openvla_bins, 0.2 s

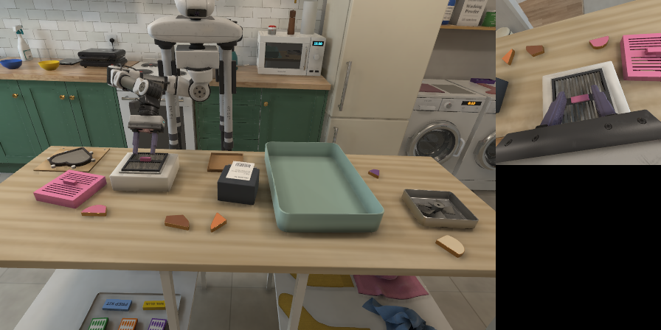R -354 -49 981, -3 98 -21, -100 -3 -3, 48. Base. Camera 567, 3 -87 -50

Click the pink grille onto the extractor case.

97 125 115 126 135 133 144 128 128 128
